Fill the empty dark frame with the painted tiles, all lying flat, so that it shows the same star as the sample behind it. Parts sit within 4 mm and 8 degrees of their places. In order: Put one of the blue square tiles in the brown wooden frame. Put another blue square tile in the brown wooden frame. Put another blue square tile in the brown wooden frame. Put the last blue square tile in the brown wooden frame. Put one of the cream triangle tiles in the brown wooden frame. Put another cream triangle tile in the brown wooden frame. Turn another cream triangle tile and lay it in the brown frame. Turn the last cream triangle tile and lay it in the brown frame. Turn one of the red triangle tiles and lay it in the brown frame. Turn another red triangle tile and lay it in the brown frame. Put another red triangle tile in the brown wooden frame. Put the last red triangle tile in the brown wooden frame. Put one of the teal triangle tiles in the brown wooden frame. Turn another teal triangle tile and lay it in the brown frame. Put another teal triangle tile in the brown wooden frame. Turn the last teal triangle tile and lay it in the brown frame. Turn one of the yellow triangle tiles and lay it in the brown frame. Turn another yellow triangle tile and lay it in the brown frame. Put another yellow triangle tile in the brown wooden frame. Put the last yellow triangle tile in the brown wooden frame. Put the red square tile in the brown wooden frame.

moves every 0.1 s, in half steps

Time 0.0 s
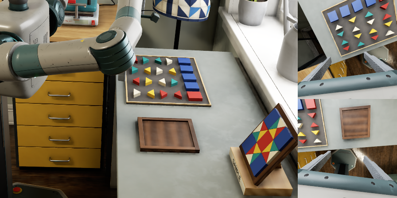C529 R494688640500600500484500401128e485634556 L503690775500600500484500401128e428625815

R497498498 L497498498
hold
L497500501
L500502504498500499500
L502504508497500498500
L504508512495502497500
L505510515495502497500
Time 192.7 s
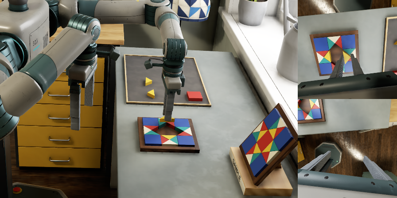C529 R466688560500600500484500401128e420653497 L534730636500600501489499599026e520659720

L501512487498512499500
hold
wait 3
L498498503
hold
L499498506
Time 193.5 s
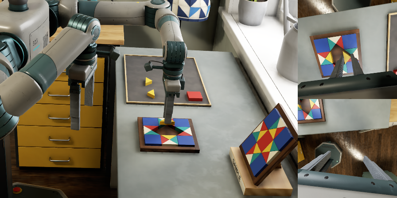C529 R466688560500600500484500401128e420653497 L534731635500600500493500600026e520660719

hold
L499498506
hold
hold
hold
L497500501
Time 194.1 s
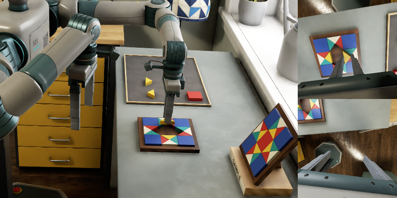C529 R466688560500600500484500401128e420653497 L534731635500600500493500600026e520660719

L498502499500502500500
L497506498
L498508499
L497512501
L499514502
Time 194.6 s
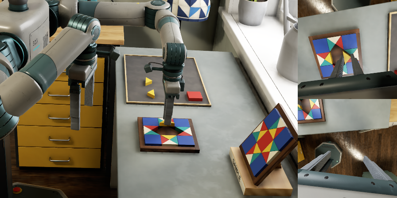C529 R466688560500600500484500401128e420653497 L534733635500600500494500600026e520661719

L498514503
L499512506
L498508508
L498504511
hold
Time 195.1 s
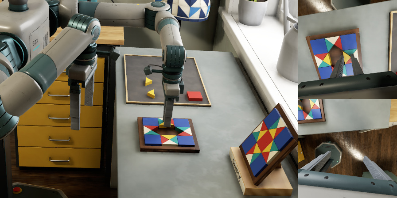C529 R466688560500600500484500401128e420653497 L534735636500600500494500600026e520663720

hold
hold
L498498503500500500510
L498498503500500500508
hold
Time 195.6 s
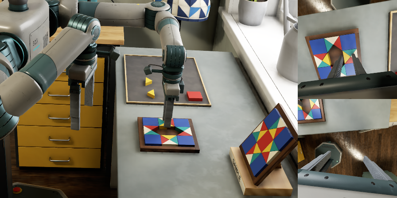C529 R466688560500600500484500401128e420653497 L534735636500600500494500600035e520663720

L497492501
L498484503500498500500
L496472514500492500500
L493466531500486500500
L489468557500476500500e495476553
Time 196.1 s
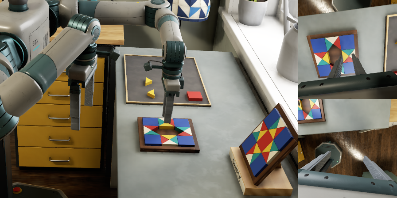C529 R466688560500600500484500401128e420653497 L534732639500600500489500599034e520661722

L485472578500468500506
L483476593500460500500
L480482598500456500500
L481486601500454500500
L481488601500452500500
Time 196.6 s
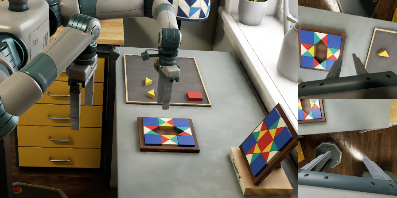C529 R466688560500600500484500401128e420653497 L530728657501600500461500592040e518657739

L480490602500452500500e475492595
L480494602499452502500e470492594
L480496602501454503500
L480498602501454503500
L480498602502454501500
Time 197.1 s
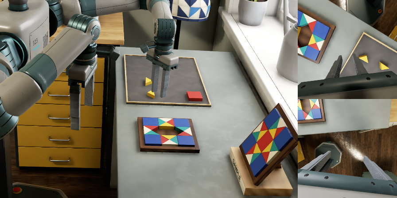C529 R466688560500600500484500401128e419653497 L527727678500600500433500574040e511656760

L480498602500452500500
L480500602500452500500
L480500602500452500500
L480502602502454501500e445502586
L481504601502454501500e442502584
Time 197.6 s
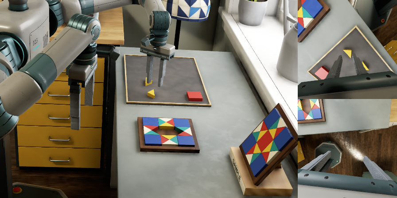C529 R466688560500600500484500401128e419653497 L523727697501600500413501550040e501657779

L481506601502454501500e439506580
L479510600502452501500e437510576
L481512596500452500500
L483514586500456500500
L486514569500462500500
